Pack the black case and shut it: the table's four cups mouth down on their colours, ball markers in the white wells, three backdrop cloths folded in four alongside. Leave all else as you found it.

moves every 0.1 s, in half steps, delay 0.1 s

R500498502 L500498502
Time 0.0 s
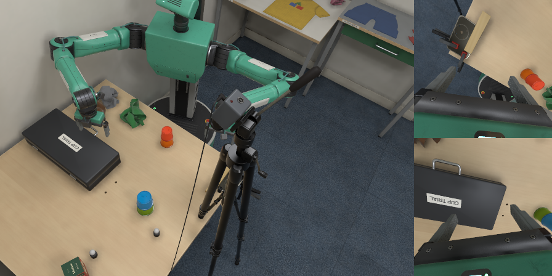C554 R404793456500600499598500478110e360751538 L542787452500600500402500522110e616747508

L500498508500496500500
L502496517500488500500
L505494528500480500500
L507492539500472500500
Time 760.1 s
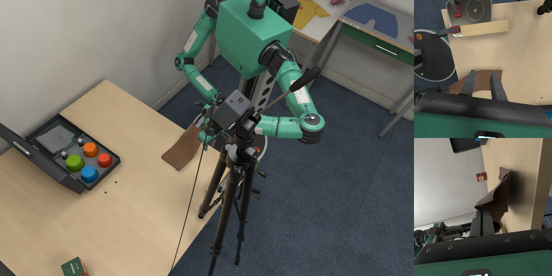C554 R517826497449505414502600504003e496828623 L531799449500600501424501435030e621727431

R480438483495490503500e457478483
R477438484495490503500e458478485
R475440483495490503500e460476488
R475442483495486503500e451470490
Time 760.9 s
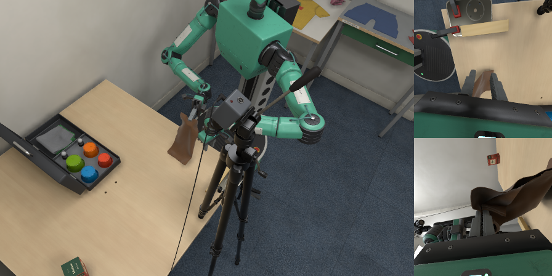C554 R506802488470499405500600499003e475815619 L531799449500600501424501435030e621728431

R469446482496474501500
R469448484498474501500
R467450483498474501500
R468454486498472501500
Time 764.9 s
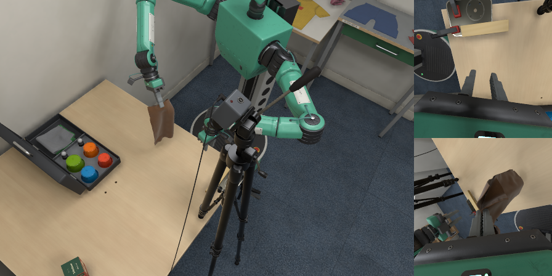C554 R475777486531582452460557572003e457690596 L531799449500600501424501435030e621727431

R484496508519530507500
R484496508518530509500e545458468
R485496511518530509500e538468472
R485496511519530507500e533476473
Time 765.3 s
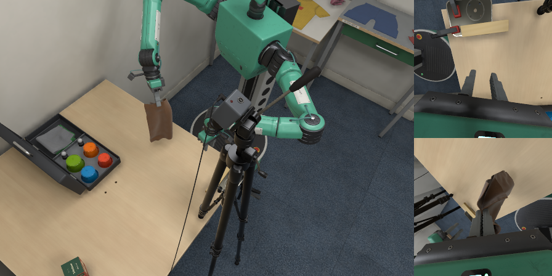C554 R471776487517589459475545586003e466680591 L531799449500600501424501435030e621727431

R483496510519530507500e532482473
R483496510518530509500e532486473
R485496511518528509500e528490472
R489496512517524506500e516498477
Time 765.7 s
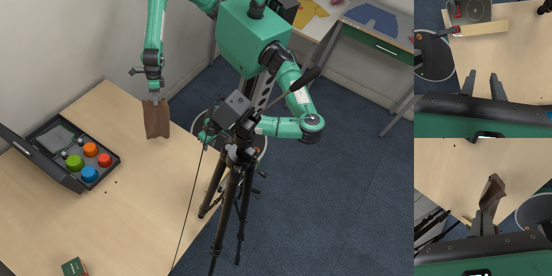C554 R468776489505595469492532594003e472676586 L531799449500600501424501435030e621727431

R492498508513518505500e506506485
hold
R499500504
R501498504500500500500
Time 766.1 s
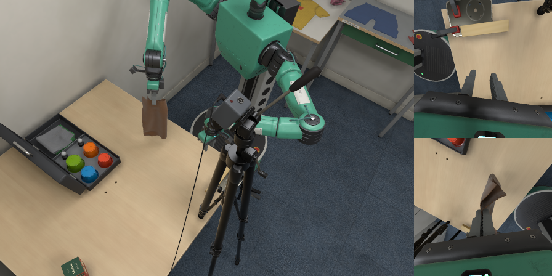C554 R466776489500597474499526597003e473676584 L531799449500600501424501435030e621727431

hold
hold
hold
hold
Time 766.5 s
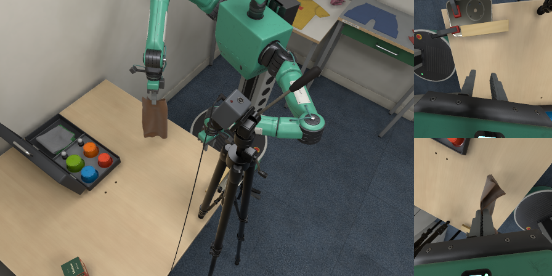C554 R467776489500597474499526597003e474676584 L531799449500600501424501435030e621727431

hold
hold
hold
hold
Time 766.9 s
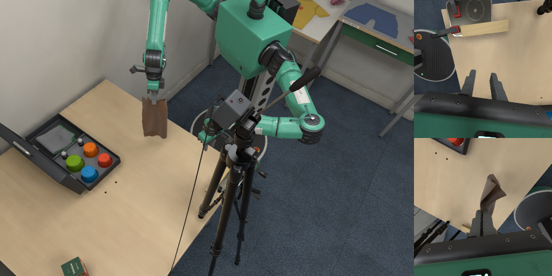C554 R467776489500597474499526597003e474676584 L531799449500600501424501435030e621727431

hold
hold
hold
hold
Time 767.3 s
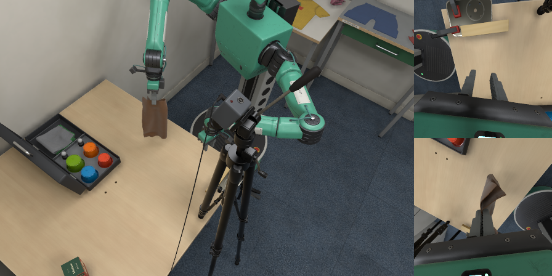C554 R467776489500597474499526597003e473676584 L531799449500600501424501435030e621727431

hold
R499498504500502500500 L499498504
R498498508 L497498505 B501500501
R497498512 L496498507498502500500 B501500503
R496498516500502500500 L493498511 B502500505
R493498519500504500500 L490498514500504500500 B502501507
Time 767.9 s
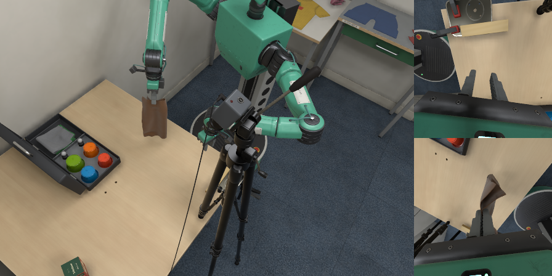C554 R466776490500597474499526597003e473675584 L531799449501600500424500435030e621727431

R492496523500504500500 L486498515 B503501509
R491496527500504500500 L484498515500504502500 B504501511
R490498531500504500500 L483498518500504502500 B505501512
R487498534500506500500 L480498522500506500500 B505501514
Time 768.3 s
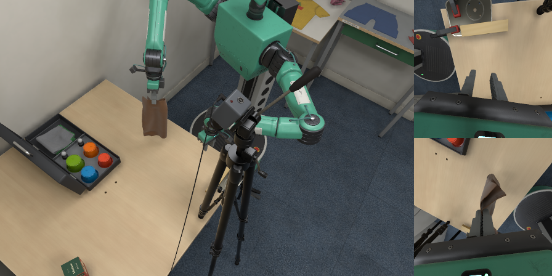C554 R466776490500597474499526597003e472673583 L531799449500600500424500435030e621727430

R486498538500506500500 L477498525500506500500e463490499 B505501515
R485496542500508500500 L475496525500508500500 B506501517
R485498544502508500500 L474496529500508500500 B506502518
R482500547502508500500 L472498528500508500500 B507502520
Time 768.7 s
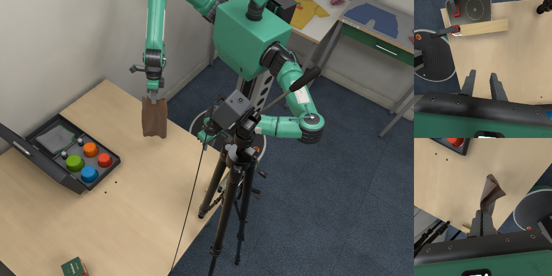C554 R466776490500597474500526597003e470670581 L531799449500600500423500436030e620725430

R482498549500508500500 L470498530500508500500 B507502521
R483498551500508500500 L467498531500508500500 B508502522
R480498555500510500500 L467498535500510500500 B508502522
R480498557500510500500e479496542 L467498535500510502500 B508502523
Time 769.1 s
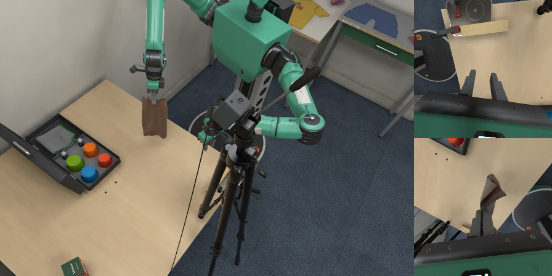C554 R466776490500597474500526597003e468666579 L531799449500600500423501436030e620725429

R479498559500510500500e465504551 L467498535500510502500 B508502524
R479498559500510500500e462508552 L464496536500510500500 B509502525
R479498559502510499500e465510551 L464498536500510500500 B509502525
R477500558502510499500e464512555 L464500536500510500500 B509502525
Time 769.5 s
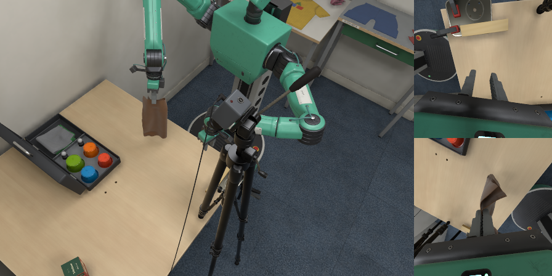C554 R466776490500597474500526597003e459667578 L531799449500600500423500436030e620725428

R479498559500510500500e463512559 L464498538500510500500 B509502525
R481498559500510500500e463514559 L464496538500510500500 B509502525
R479498561500510500500e463516559 L464498536500510500500 B509502526
R479498559502510500500e463520559 L464498536500510500500 B509502525
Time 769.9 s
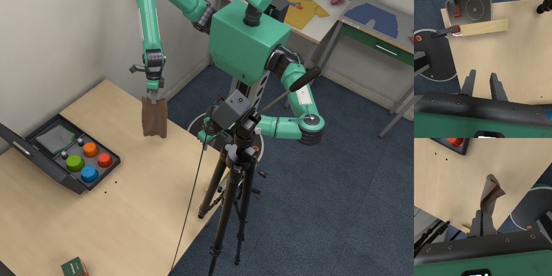C554 R466776490500597474500526597003e450669579 L531799450500600500423500436030e619724427

R480498557502510500500e463522559 L465498534500510500500 B509502525
R480498555500510500500e465522557 L467498533500508500500 B508502524
R480498555500510500500e467524558 L467498533500508502500 B508502524
R482498553500510500500e467526556 L469498533500510502500 B508502522
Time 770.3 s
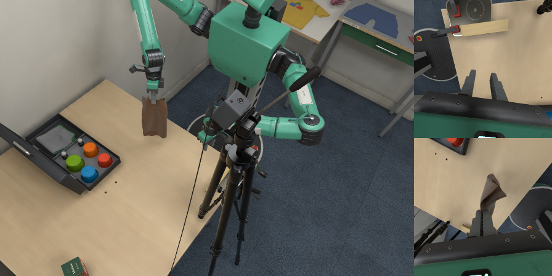C554 R466776490500597474500526597003e441673579 L531799450500600500424500435030e619724427

R483498549500508500500e468528552 L469498532500510500500 B508502521
R484498546502508500500e471528550 L470498528500508500500 B507502520
R484500546502508500500e474530547 L473500526500508500500 B507502520
R487498542500508500500e476530546 L477500527500506500500 B506501519
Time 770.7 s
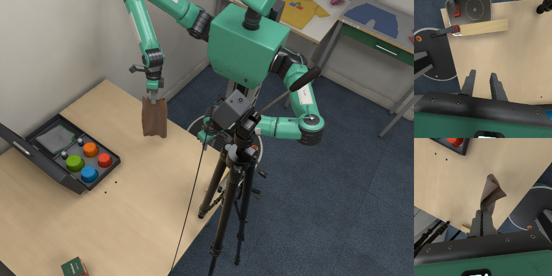C554 R466776490501597475500525597003e434679579 L531799449500600500423500436030e619724427

R488498538500506500500e477526542 L480498524500506500500 B506501516
R489498536500506500500e481526536 L480498522500506500500 B505501515
R490498532500506500500e482526532 L481498518500506502500 B505501514
R491498527e485524527 L483500516 B504501512
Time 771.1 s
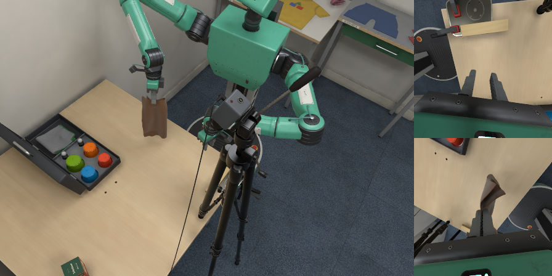C554 R466776490501597474500526597003e428684580 L531799449500600500424500435030e619724427

R494498523501504502500e486520523 L488498516500504500500 B504501510
R495500519 L491498512500504500500 B503501509
R496498516500504500500 L493498511 B503501507
R497498512 L496498507500502500500 B502501505
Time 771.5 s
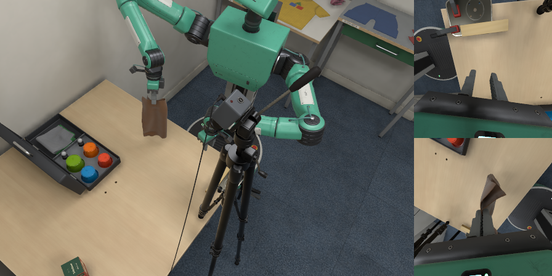C554 R466776489500597475499525597003e425688580 L531799449500600500424500435030e619724427

R500498508 L499498506
hold
L501498502
hold
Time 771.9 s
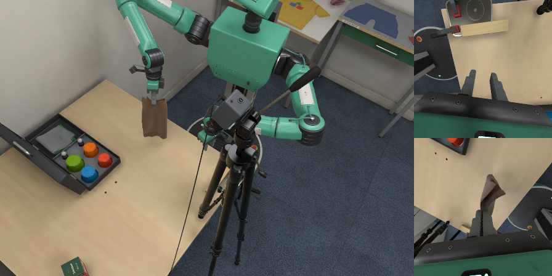C554 R466776490500597474499526597003e425688580 L531799449500600500424500435030e619724427

hold
hold
hold
hold
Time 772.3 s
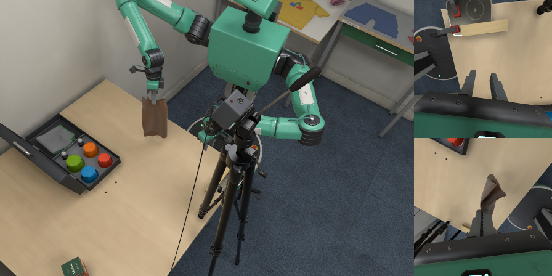C554 R466776490501597474499526597003e425688580 L531799449500600500424500435030e619724427

hold
hold
hold
hold
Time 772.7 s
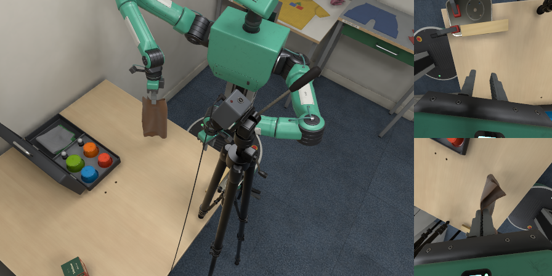C554 R466776490501597474499526597003e425688580 L531799449500600500424500435030e619724427

hold
R491496504500502500500
R480494507500506500500e487524517
R465494510500510500500e479542528
R456494512500512500500e478552532
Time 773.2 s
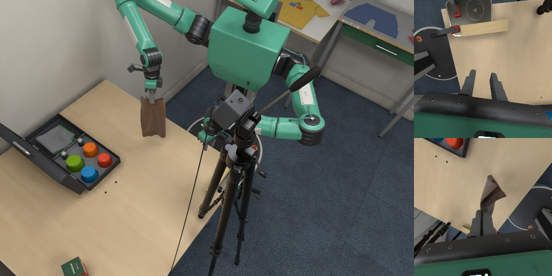C554 R462775491500597474503526597003e423693584 L531799449500600500424500435030e619724427

R452492511500512502500e479554534
R452492511500514502500e480558532
R451492513500514502500e484552531
R451492513500512500500e489546528
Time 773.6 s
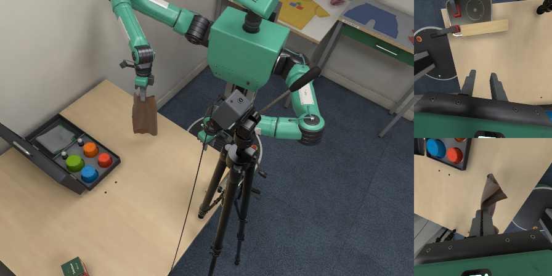C554 R451774493497597474512526596003e419705592 L531799449500600500424500435030e619724427

R454490511500512500500e490548524
R454492511502514500500e489548520
R451492513501514502500e493540521
R451492513500512502500e496538517
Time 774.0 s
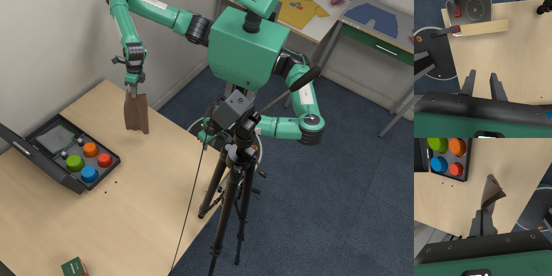C554 R441773495495597475521525594003e417715598 L531799449500600500424500435030e619724427

R452490511500512502500e496536516
R451492513500514500500e498530518
R454494511500514500500e499528514
R454492511500512502500e499526512
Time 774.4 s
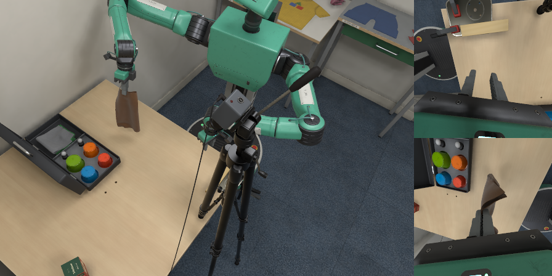C554 R430771497493597475529526592003e416722602 L531799449500600500424500435030e619724427

R453494513500510502500
R451494513500508502500
R451494513500508502500
R452494511500508502500
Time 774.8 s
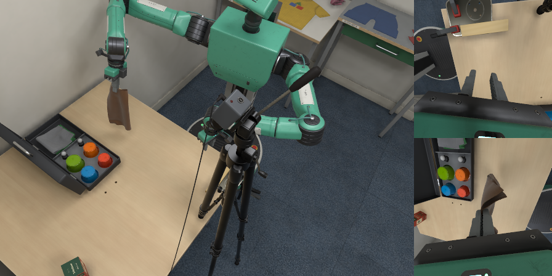C554 R420771500490596476535526590003e417726606 L531799449500600500424500435030e619724427

R454496511498508501500
R453496513498506500500
R451496515500506500500
R451496513500506502500
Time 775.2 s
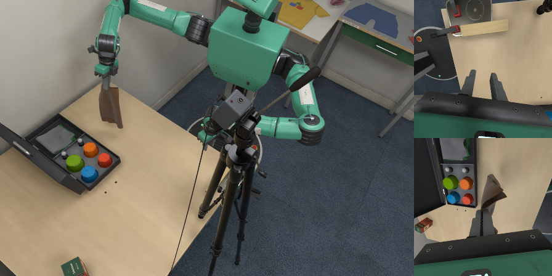C554 R409770502490596475539527588003e417729609 L531799449500600500424500435030e619724427

R454496511500506502500
R454496511498506501500
R453496513498508501500
R451496513500508502500
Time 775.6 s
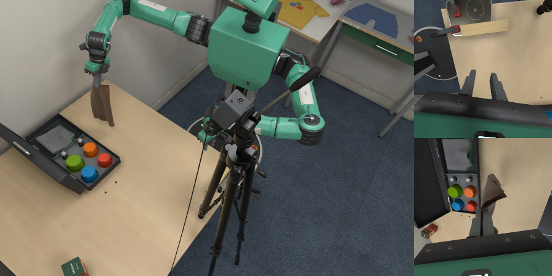C554 R399770505488596475543528586003e418731610 L531799449500600500424500435030e619724427

R451496513500506502500
R454496511500506502500
R453496513498508501500
R451494513498508501500
